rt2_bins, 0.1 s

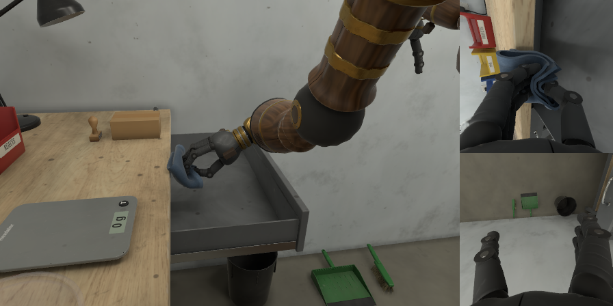R 699 -237 454, 0 0 -100, 0 100 0, 126, tips 0 -75 145, 23 74 147, 0 74 147, -23 74 147. L 585 400 222, 2 87 -50, -2 -50 -87, 7, tips 0 13 146, 23 -2 146, 0 -12 148, -23 -3 146. Camera -113 424 585, 89 -17 -42, -18 -98 2

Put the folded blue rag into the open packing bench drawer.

0 128 128 128 128 128 128 0 128 128 128 128 128 128 128 128 128 128 128 128 127 127 117 123 128 126 255 128 128 128 128 128 128 128 128 128 128 128 128
